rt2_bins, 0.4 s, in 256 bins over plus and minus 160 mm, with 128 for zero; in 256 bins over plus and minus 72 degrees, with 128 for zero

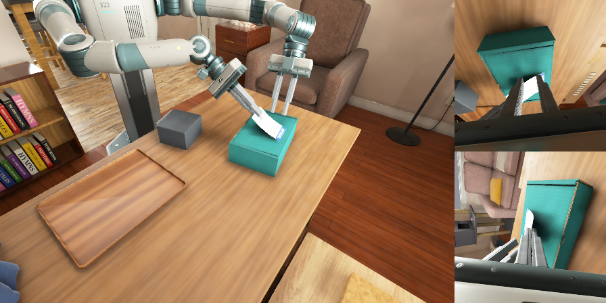R 797 247 131, 64 46 -62, -50 -36 -79, 0. L 807 327 124, 31 -39 -87, 81 59 3, 28. Base. Camera 1308 -150 522, -66 37 -66, 48 88 2

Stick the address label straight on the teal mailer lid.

0 125 126 113 128 128 128 254 146 104 108 128 128 128 198 128 128 128
